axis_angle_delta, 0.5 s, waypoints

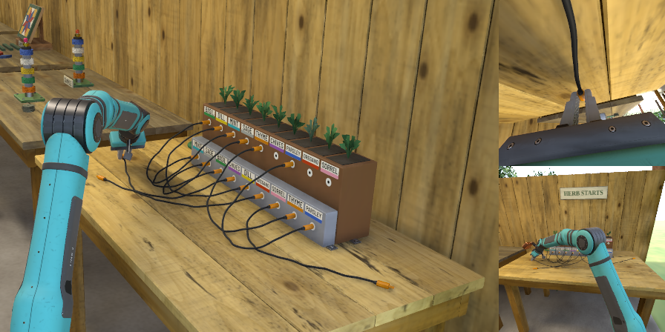R 498 872 862, 3 66 -75, -100 4 0, 12. Base. Camera -48 -1141 1547, 43 84 -32, 90 -44 5

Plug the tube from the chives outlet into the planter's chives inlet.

position: -5.7 -11.7 4.0; rotation: -0.01 -0.02 -1.00 16.5; gripper: 0.0
base: 0.0 0.0 0.0
